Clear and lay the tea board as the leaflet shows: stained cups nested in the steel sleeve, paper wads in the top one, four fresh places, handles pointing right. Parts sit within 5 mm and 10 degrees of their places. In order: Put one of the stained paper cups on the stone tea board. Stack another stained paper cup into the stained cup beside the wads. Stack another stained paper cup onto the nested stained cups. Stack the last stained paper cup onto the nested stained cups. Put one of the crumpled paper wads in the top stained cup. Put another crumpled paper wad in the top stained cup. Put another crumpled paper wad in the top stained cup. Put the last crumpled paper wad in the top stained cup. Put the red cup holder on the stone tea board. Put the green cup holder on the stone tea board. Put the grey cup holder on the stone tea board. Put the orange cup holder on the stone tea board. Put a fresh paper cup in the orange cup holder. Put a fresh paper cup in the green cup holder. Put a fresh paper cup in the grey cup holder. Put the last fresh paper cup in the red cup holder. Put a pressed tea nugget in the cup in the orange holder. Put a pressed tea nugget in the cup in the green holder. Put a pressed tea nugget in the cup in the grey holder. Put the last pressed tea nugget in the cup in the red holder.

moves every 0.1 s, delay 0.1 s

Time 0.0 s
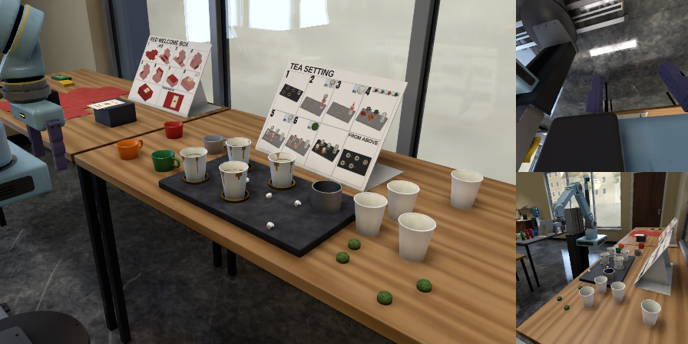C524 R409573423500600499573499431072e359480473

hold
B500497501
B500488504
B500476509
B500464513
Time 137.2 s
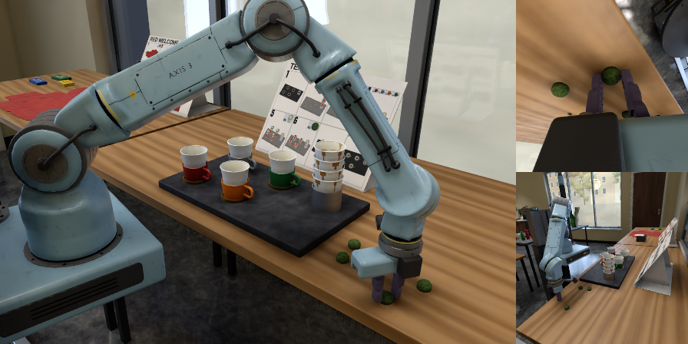C524 R558632405500600500404500474025e507522428

hold
R500501500500500500493
R500501500500500500504
hold
hold
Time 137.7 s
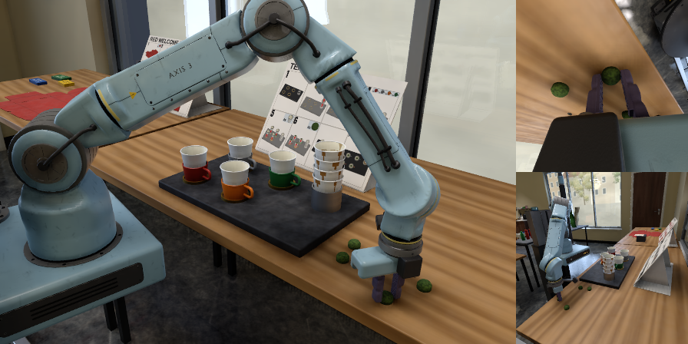C524 R558632405500600500404500474024e507522428

hold
hold
R499486501
R497472504500501500500e487478502
R487467517500503500500
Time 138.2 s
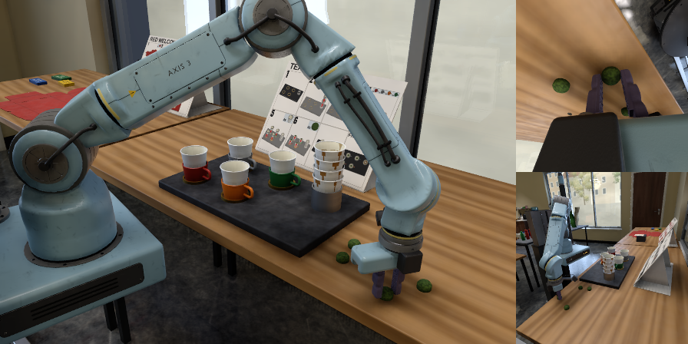C524 R558626406501600500403501474024e504517428

R476472531500504500500
R470475539500505500500
R469479539500506500500
R469481540500506501500
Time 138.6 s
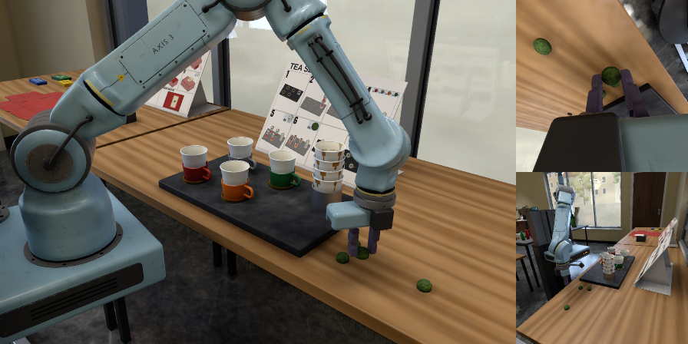C524 R546615421501600500402501482024e493504439

R468481541500505501500
R467482541500506500500
R467484541500506500500
R468486542500506501500
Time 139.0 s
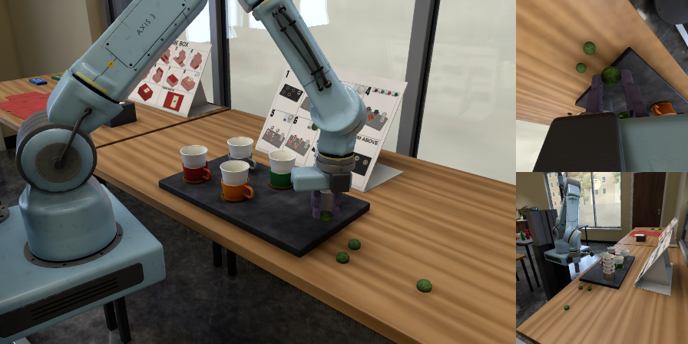C524 R531607439501600500400501491024e479494451

R468488541500506501500
R467490542500506500500
R466492542500505500500
R466494543500505500500
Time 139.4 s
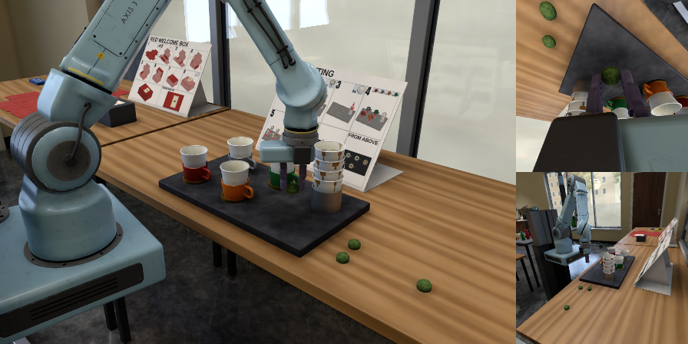C524 R517602458501600500400501500024e465488461

R467495542500506500500
R467496542500506500500
R467498542500506500500
R466500543500506500500
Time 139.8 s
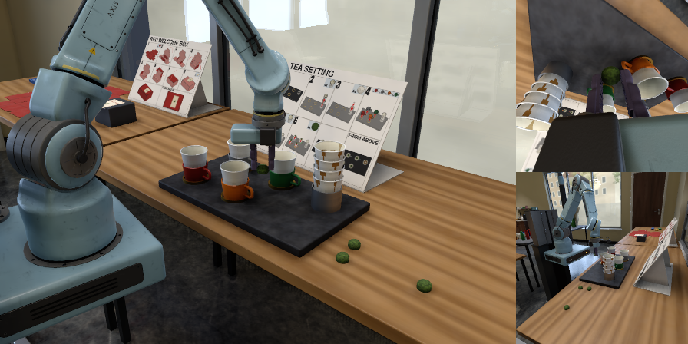C524 R502601477501600500400501509024e450486470

R468502541500505500500
R474506533500504500500
R482509523
R491506512501501501500
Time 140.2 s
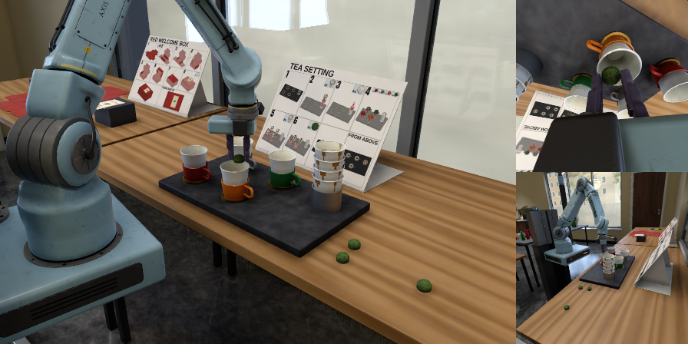C524 R490603492501600499401501515024e441488478

hold
hold
hold
hold
hold
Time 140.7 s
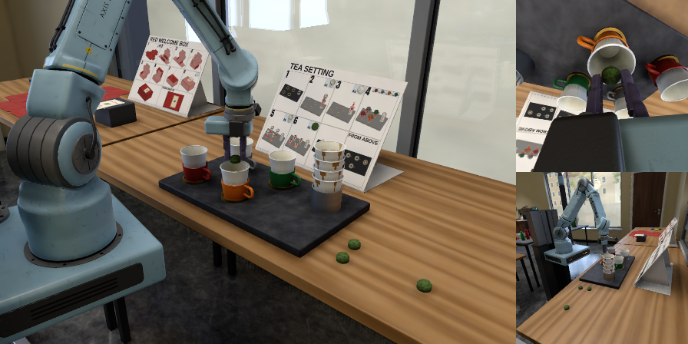C524 R490603493500600500401500516024e441488478

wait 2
R500514500
R500526500
R501529500
R500523499
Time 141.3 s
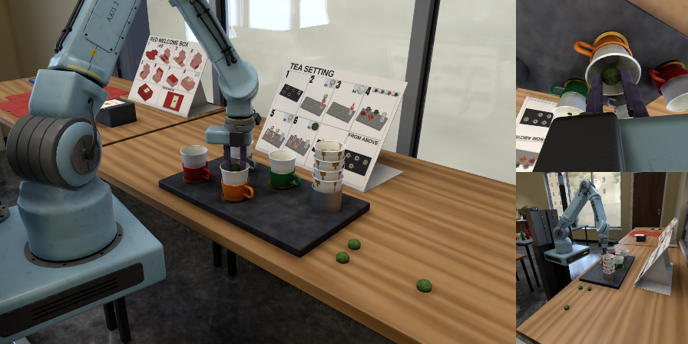C524 R490612493500600500401500516024e446493482

R500516500
R500509500
R499504500
hold
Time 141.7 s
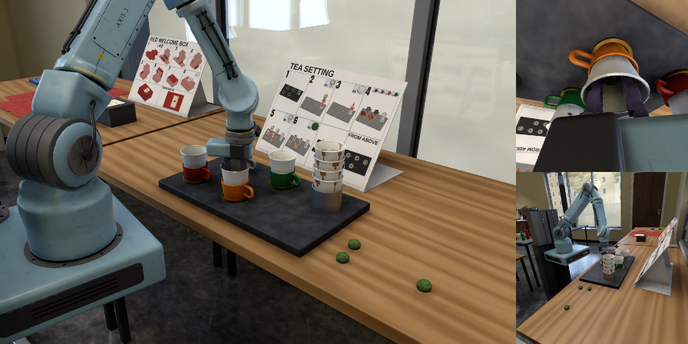C524 R490617493500600500401500516024e450496483

hold
R500500500500500500510
hold
hold
R500500500500500500497
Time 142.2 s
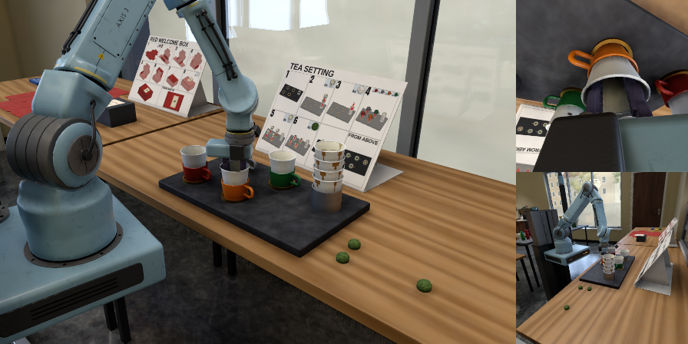C524 R490617493500600500401500516029e450496483

R500498500
R500492500
R500484500
R500475500
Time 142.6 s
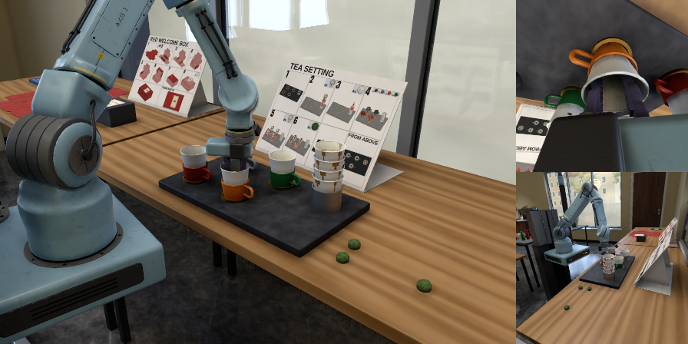C524 R490615492500600500401500516025e447494482

R500469500501500499500
R498474501507500499500
R496483502513500498500
R498491500510500498500
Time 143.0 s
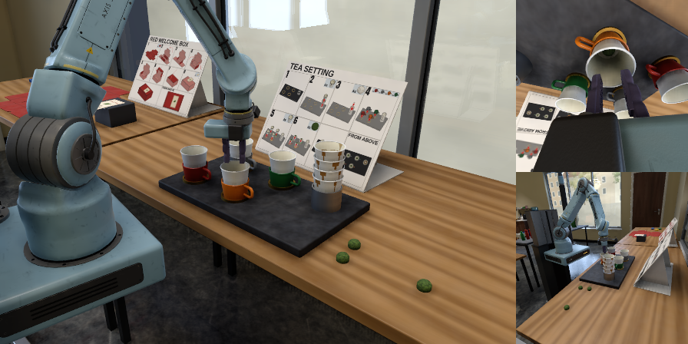C524 R489604493501600508401500516025e444485472

R499497500
hold
hold
hold
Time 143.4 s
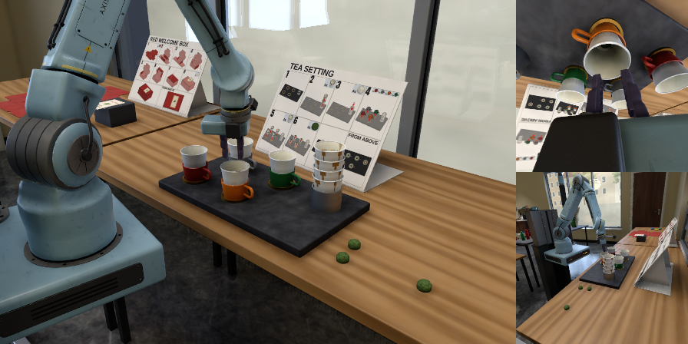C524 R488602493503599514401501515025e444484470

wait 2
R510501491500500500514
R521502481499500500500
R531502472e524504490
R536503468498500501500e528505489
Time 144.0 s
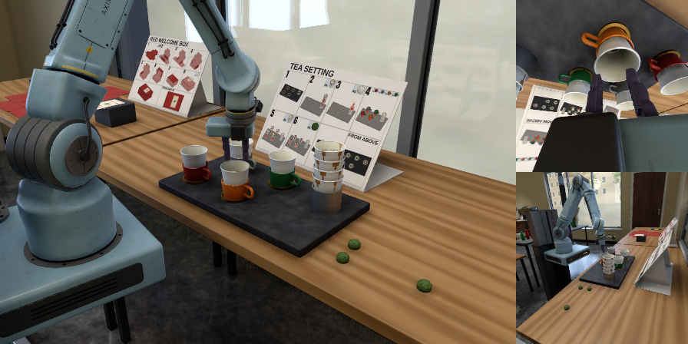C524 R495603487503599513401501515039e451485467

R538503466
R539504466498500500500
R539503466498500500500
R538503466498500500500
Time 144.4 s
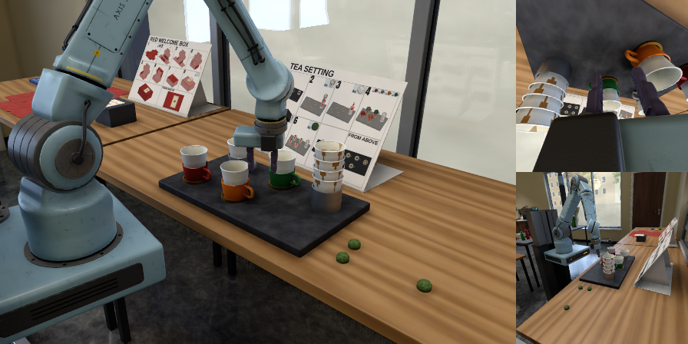C524 R512604472502599510401500515039e463489463

R538503466498500500500
R538504465498500500500
R539504466498500500500
R538503466498500500500
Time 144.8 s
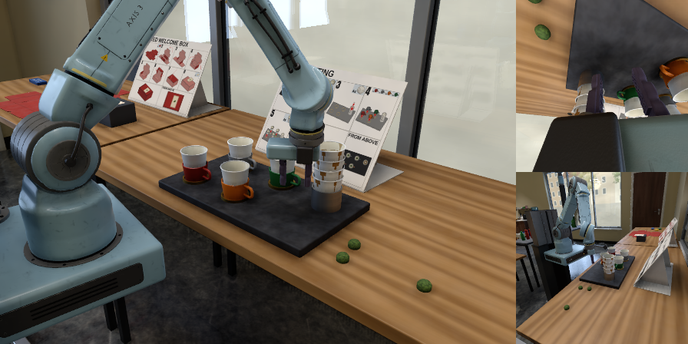C524 R529606457502600507401500515039e475495458

R538503466498500500500
R538503466498500500500
R539504466498501500500
R539504466498501500500
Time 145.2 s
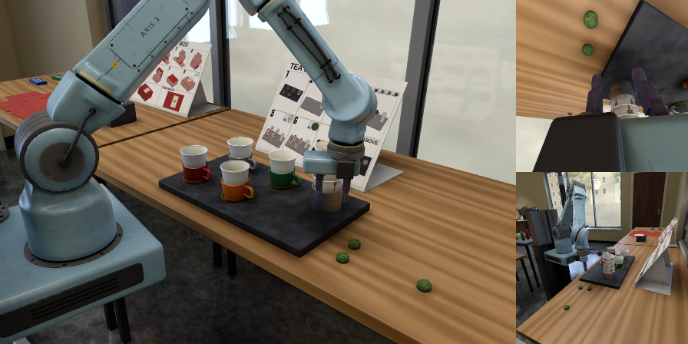C524 R546607442501600504401500515039e487503452

R539505466498500500500
R538508466
R536513467499500500500
R535517468498500500500
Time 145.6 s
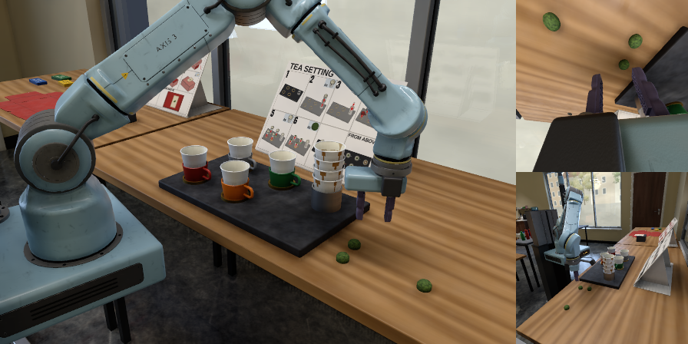C524 R563610426500600502401500516039e500514444

R534523471
R531527474
R523526479
R515520487
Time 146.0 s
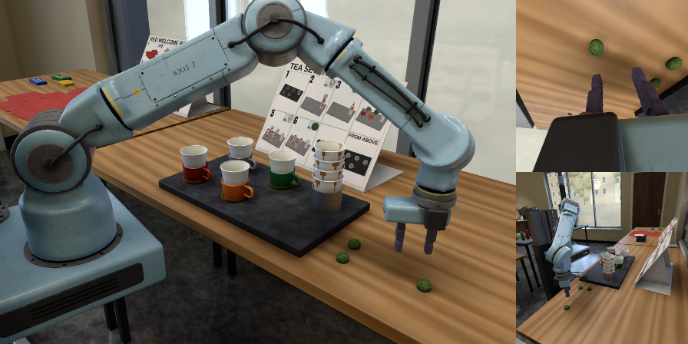C524 R577620414500600500401500516039e510530435

R508511494
hold
hold
hold
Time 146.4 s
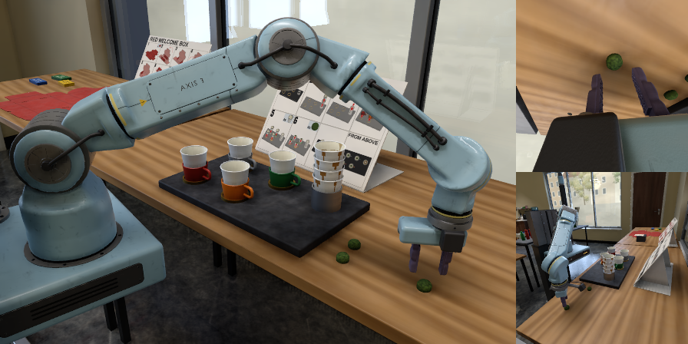C524 R580624411500600500401500516039e512534434

hold
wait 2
R499511500
R498521500
R498520500
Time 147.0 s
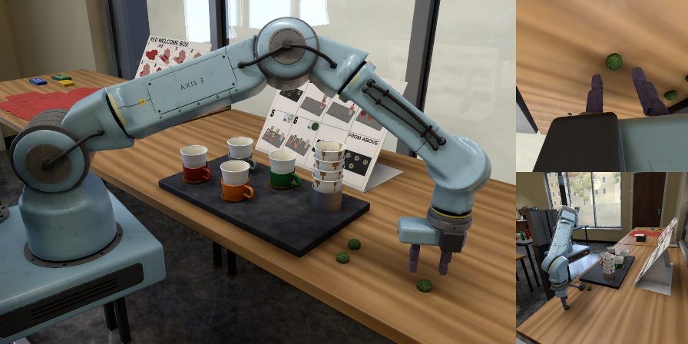C524 R579627412501600500401500516039e512536434

R497513500500500500481
R498506500
R499503501
hold
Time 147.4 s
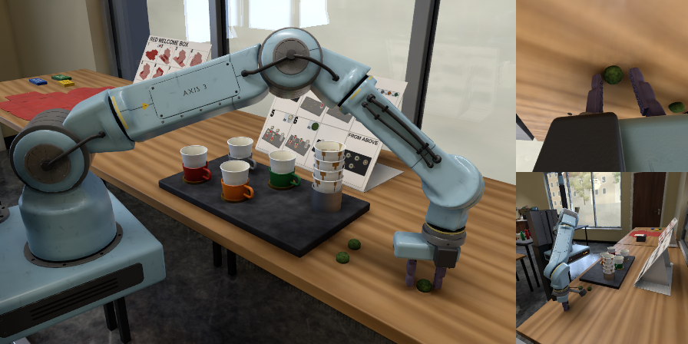C524 R579632412501600500401501516026e513538434

R499501500
hold
R500501500500500500493
R500501500500500500504
